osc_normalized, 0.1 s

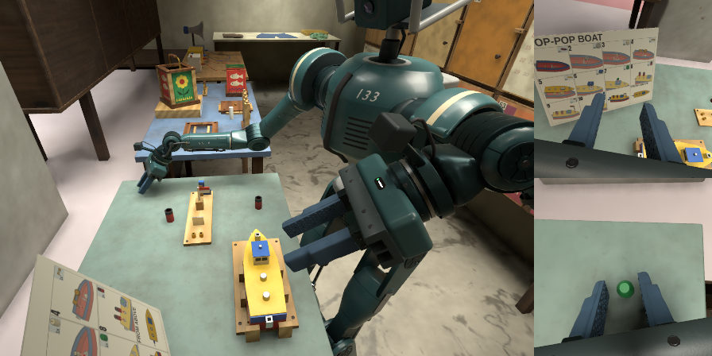R 593 -472 821, 63 -1 -77, 0 -100 2, 34. L 424 315 1205, 75 -35 -56, -42 -91 -1, 40. Base. Camera 556 514 1441, -36 -76 -54, -91 41 2

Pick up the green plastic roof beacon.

[0.001, -0.001, -0.010, 0.000, 0.000, 0.000, 0.38, 0.000, 0.000, 0.000, 0.000, 0.000, 0.000, 0.27, 0.000, 0.000, 0.000]
